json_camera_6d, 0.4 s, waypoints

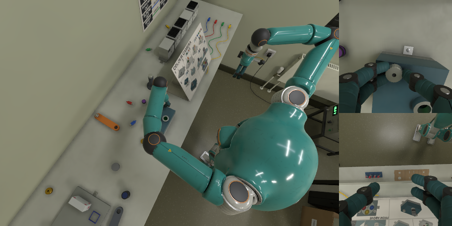R 393 -236 895, -1 40 92, -43 83 -36, 49, tips 0 -34 145, 12 33 147, -12 32 147. L -50 -51 975, -2 39 92, 93 35 -13, 19, tips 0 18 145, 12 -17 146, -12 -18 147. Base. Camera 969, 2 -39 -92
{"right": {"position": [0.393, -0.236, 0.895], "rotation": [0.904, 0.397, -0.159, -0.427, 0.828, -0.362], "gripper": 0.049, "thumb": [0.000, -0.034, 0.145], "index": [0.012, 0.033, 0.147], "middle": [-0.012, 0.032, 0.147]}, "left": {"position": [-0.050, -0.051, 0.975], "rotation": [0.370, -0.853, 0.368, 0.929, 0.348, -0.127], "gripper": 0.019, "thumb": [0.000, 0.018, 0.145], "index": [0.012, -0.017, 0.146], "middle": [-0.012, -0.018, 0.147]}, "base": [0.000, 0.000, 0.000]}

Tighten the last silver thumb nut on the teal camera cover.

{"right": {"position": [0.393, -0.236, 0.895], "rotation": [0.904, 0.397, -0.159, -0.427, 0.828, -0.362], "gripper": 0.050, "thumb": [0.000, -0.034, 0.145], "index": [0.012, 0.033, 0.146], "middle": [-0.012, 0.033, 0.147]}, "left": {"position": [-0.051, -0.049, 0.974], "rotation": [0.969, -0.222, 0.111, 0.248, 0.894, -0.374], "gripper": 0.005, "thumb": [0.000, 0.018, 0.144], "index": [0.012, -0.017, 0.146], "middle": [-0.012, -0.018, 0.146]}, "base": [0.000, 0.000, 0.000]}
